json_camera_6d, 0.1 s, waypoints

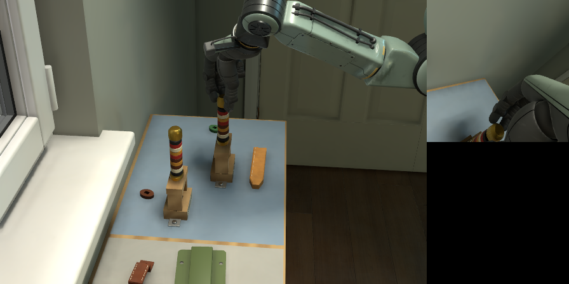R 21 -90 1295, 1 84 54, -40 -50 77, 27, tips 19 33 148, 31 79 150, 7 79 150, -13 52 68. Camera 813, 0 -84 -54
{"arm": {"position": [0.021, -0.090, 1.295], "rotation": [-0.918, 0.222, -0.329, -0.397, -0.495, 0.773], "gripper": 0.027, "thumb": [0.019, 0.033, 0.148], "index": [0.031, 0.079, 0.150], "middle": [0.007, 0.079, 0.150], "ring": [-0.013, 0.052, 0.068]}}

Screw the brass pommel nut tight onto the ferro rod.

{"arm": {"position": [0.022, -0.091, 1.295], "rotation": [-0.660, 0.408, -0.631, -0.751, -0.356, 0.556], "gripper": 0.027, "thumb": [0.019, 0.033, 0.148], "index": [0.031, 0.078, 0.150], "middle": [0.008, 0.080, 0.150], "ring": [-0.013, 0.048, 0.078]}}
